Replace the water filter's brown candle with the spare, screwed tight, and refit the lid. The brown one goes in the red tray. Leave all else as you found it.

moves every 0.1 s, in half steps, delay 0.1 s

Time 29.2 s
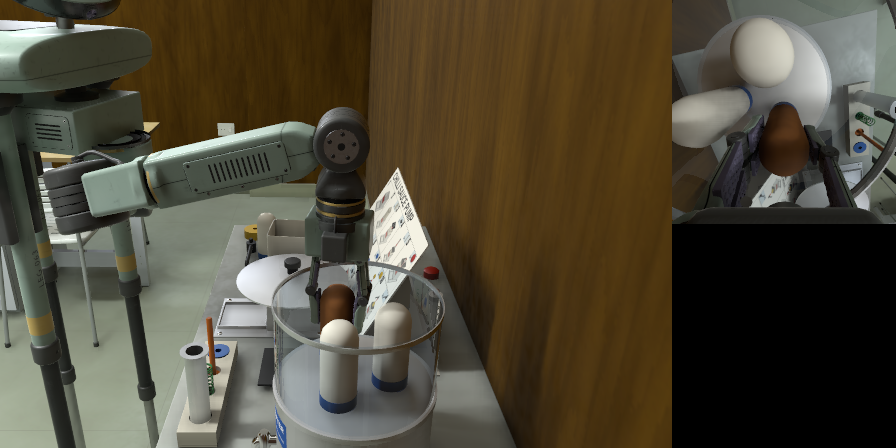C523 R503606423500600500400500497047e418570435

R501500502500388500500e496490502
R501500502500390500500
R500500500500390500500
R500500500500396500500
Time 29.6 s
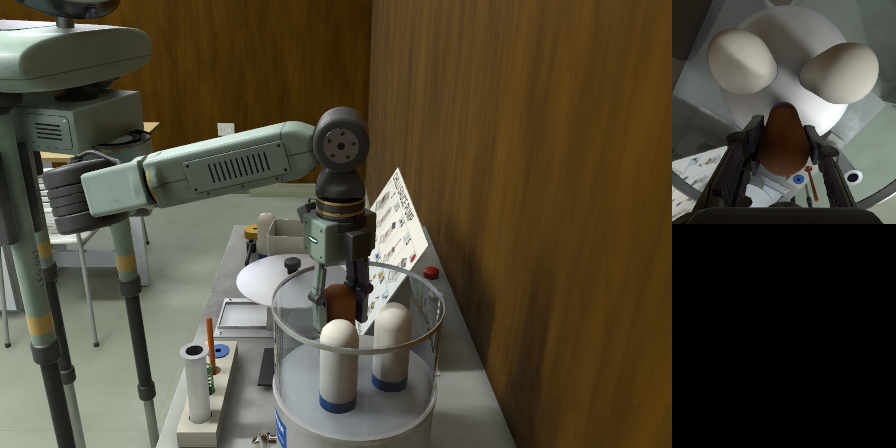C523 R504606423500600500434500425047e417570435

R500500500500432500500
R501500502500474500500
hold
hold
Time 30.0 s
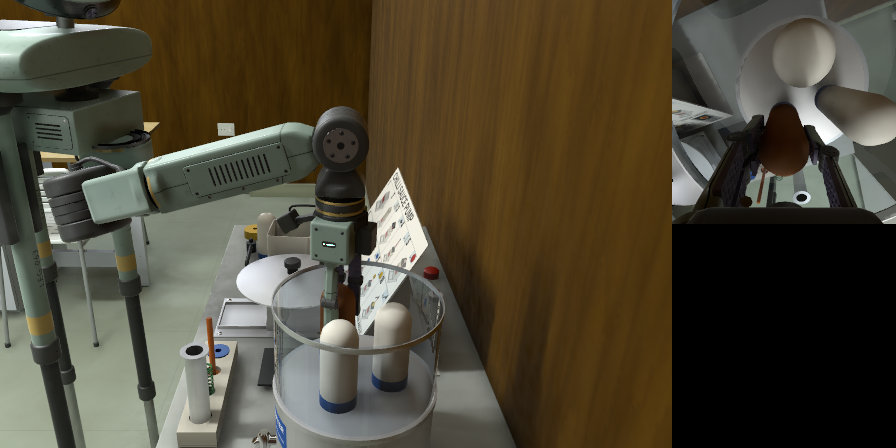C523 R504606423500600500469500405047e418571434

R500500500500500500510
hold
hold
hold
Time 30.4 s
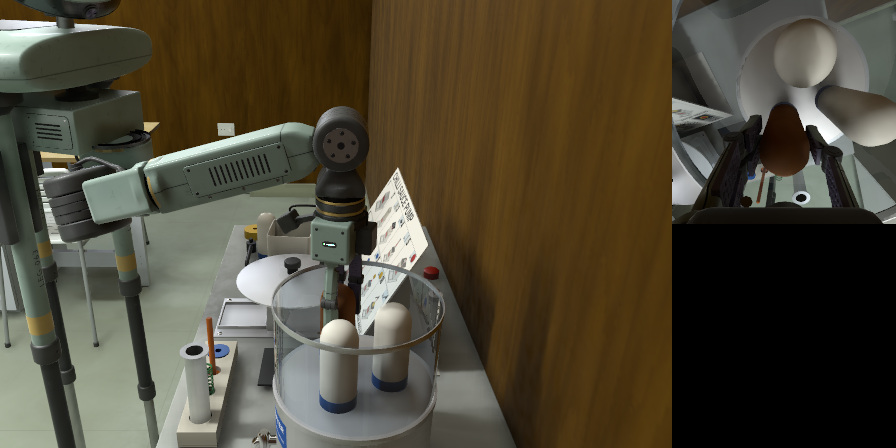C523 R504606424500600500469500405058e418571434

R500500500500524500500
R500500500500568500500
R500500500500600500500
R500500500502612499500
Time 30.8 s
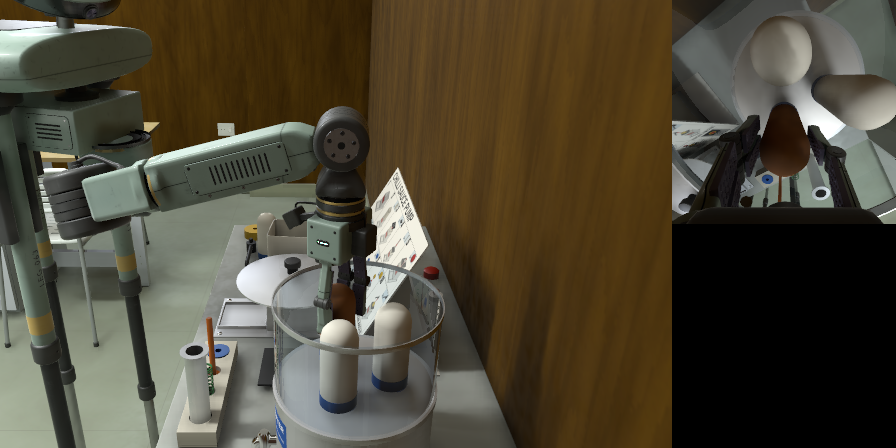C523 R504606424500600499432500427057e418570435

R500500500502610499500
R499500498500612500500
R500500500500614500500e495476507
R500500500500614500500
